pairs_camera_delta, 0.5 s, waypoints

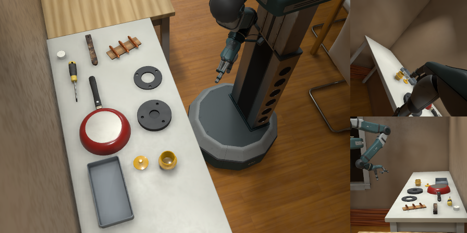R 184 -159 1401, -23 80 56, -48 40 -78, 72, tips 15 -12 123, 16 105 124, 6 44 76. Base. Camera 1293, 2 -50 -87

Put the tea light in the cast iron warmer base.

position x=-81 y=-29 z=-1 rotation rx=+4.6 ry=+1.0 rz=+12.2 grip=-32 thumb thumb_x=+0 thumb_y=+22 thumb_z=-8 index index_x=-1 index_y=-25 index_z=-14 middle middle_x=+0 middle_y=+0 middle_z=-2 | base forward=+0 left=+0 turn_left=+0.0
